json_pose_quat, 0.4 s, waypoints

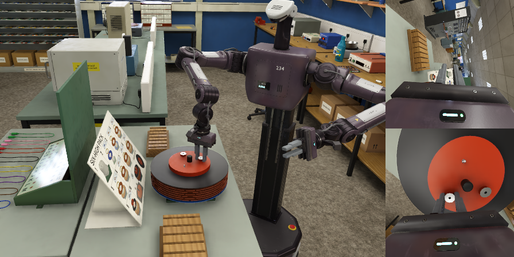R 542 -133 972, 0 0 -100, 5 -100 0, 23. L 596 230 1143, 89 -44 -7, -6 -26 96, 16. Base. Camera 1569 449 1680, -77 -47 -44, -53 85 2
{"right": {"position": [0.542, -0.133, 0.972], "rotation": [0.002, 1.000, 0.023, 0.000], "gripper": 0.023}, "left": {"position": [0.596, 0.230, 1.143], "rotation": [0.529, 0.665, 0.300, 0.433], "gripper": 0.016}, "base": [0.000, 0.000, 0.000]}

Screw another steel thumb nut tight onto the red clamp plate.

{"right": {"position": [0.542, -0.134, 0.970], "rotation": [-0.002, 0.986, -0.169, -0.001], "gripper": 0.000}, "left": {"position": [0.596, 0.229, 1.142], "rotation": [0.529, 0.666, 0.300, 0.433]}}
